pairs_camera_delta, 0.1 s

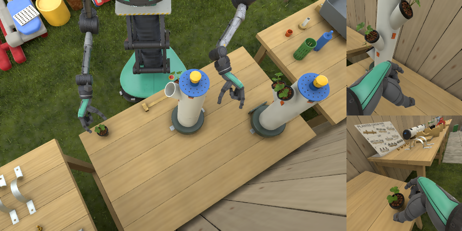R -376 44 1106, 56 71 43, -70 68 -23, 53, tips 15 0 125, 15 92 125, 6 44 74, -10 40 66, -22 39 60. L 251 -52 987, -19 94 28, -97 -22 8, 54, tips 15 1 125, 14 -94 126, 6 -44 74, -10 -40 66, -21 -39 59. Base. Camera 1138, 0 -32 -95

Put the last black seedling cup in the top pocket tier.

R: position x=+14 y=+19 z=+11 rotation rx=-0.1 ry=+0.1 rz=+0.1 grip=-5 thumb thumb_x=+0 thumb_y=+3 thumb_z=+0 index index_x=+0 index_y=-4 index_z=+0 middle middle_x=+0 middle_y=+0 middle_z=-1 ring ring_x=+0 ring_y=+0 ring_z=+0 little little_x=+0 little_y=+0 little_z=+0 | L: grip=+1 thumb thumb_x=+0 thumb_y=-1 thumb_z=+0 index index_x=+0 index_y=+0 index_z=+0 middle middle_x=+0 middle_y=+0 middle_z=+0 ring ring_x=+0 ring_y=+0 ring_z=+0 little little_x=+0 little_y=+0 little_z=+0 | base forward=+0 left=+0 turn_left=+0.0
